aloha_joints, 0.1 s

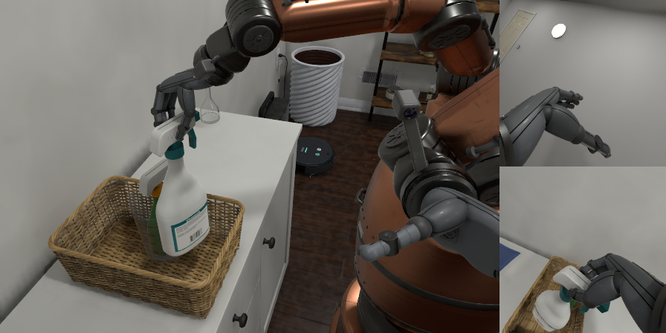R joints -73 70 -59 57 20 47 56, 525 273 386, 10 32 -94, 97 -24 2, 18, tips 13 22 105, 19 54 105, 3 52 106, -11 50 103. L joints 18 -21 -23 146 43 -90 39, 165 570 513, 49 87 5, 86 -47 -20, 81, tips 13 10 103, 18 -89 104, 3 -89 105, -11 -90 102. Torso joints 173. Camera 230 767 735, 25 -76 -60, -95 -30 -1
[0.305, -0.359, -0.398, 2.542, 0.745, -1.564, 0.674, 1.00, 0.013, 0.010, 0.103, 0.018, -0.089, 0.104, 0.003, -0.089, 0.105, -0.011, -0.090, 0.102, -1.281, 1.221, -1.027, 0.995, 0.344, 0.822, 0.984, 0.22, 0.013, 0.022, 0.105, 0.019, 0.054, 0.105, 0.003, 0.052, 0.106, -0.011, 0.050, 0.103, 0.173]

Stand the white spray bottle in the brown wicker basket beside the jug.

[0.306, -0.361, -0.399, 2.544, 0.744, -1.564, 0.674, 1.00, 0.013, 0.010, 0.103, 0.018, -0.089, 0.104, 0.003, -0.089, 0.105, -0.011, -0.090, 0.102, -1.305, 1.246, -1.006, 1.102, 0.354, 0.709, 0.991, 0.04, 0.014, 0.054, 0.090, 0.017, 0.037, 0.098, 0.004, 0.041, 0.101, -0.010, 0.044, 0.100, 0.173]
